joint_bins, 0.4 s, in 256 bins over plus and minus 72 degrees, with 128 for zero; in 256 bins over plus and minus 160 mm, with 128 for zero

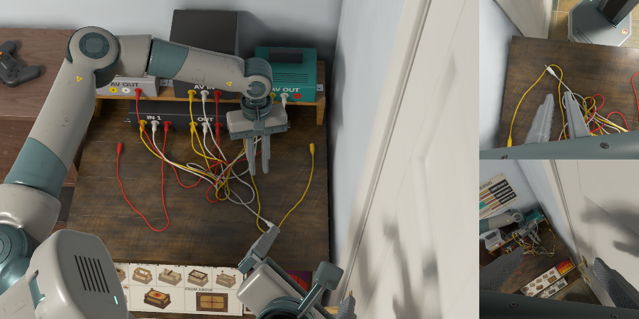R joints 35 137 30 125 -30 64 -126, 305 -222 677, 66 30 -69, 5 -93 -36, 128. L joints 101 30 -113 85 -64 72 100, 642 148 170, -16 -18 -97, -80 60 2, 20. Torso joints 791. Base. Camera -41 -419 1527, 41 38 -83, 66 -75 -1

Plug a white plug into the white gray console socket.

128 128 128 128 128 128 128 255 132 132 117 148 116 102 187 40 128 128 128 128
